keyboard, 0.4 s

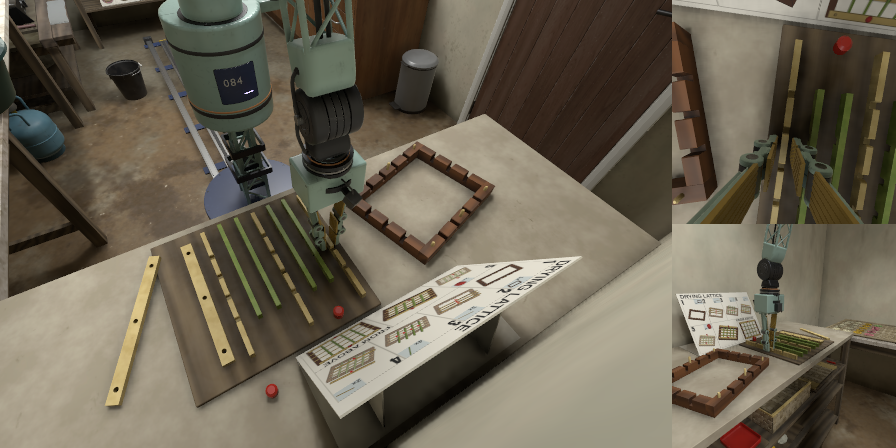R -1 641 440, 1 100 0, -87 0 -50, 22. Camera 680, 2 80 60, 100 -3 0

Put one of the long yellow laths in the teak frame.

> x21
